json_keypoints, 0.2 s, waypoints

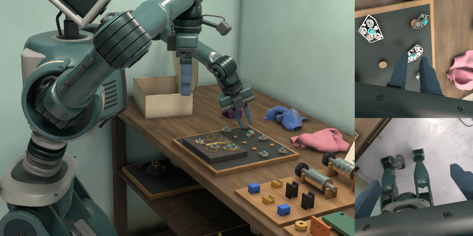R 323 -141 1171, 0 0 -100, 0 -100 0, 110. L 506 371 886, 37 14 -92, 91 11 39, 19. Base. Camera 354 -1452 1567, -4 94 -35, 100 4 1
{"right": {"points": [322.9, -141.2, 1291.2, 322.9, -76.1, 1171.2, 322.9, -206.1, 1171.2]}, "left": {"points": [461.2, 353.3, 996.1, 523.6, 372.9, 893.6, 487.7, 368.5, 878.4]}, "base": [0.0, 0.0, 0.000]}

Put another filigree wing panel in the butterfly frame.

{"left": {"points": [470.4, 354.5, 983.0, 530.7, 375.0, 879.4, 494.5, 370.3, 864.8]}, "base": [0.0, -0.1, 0.000]}
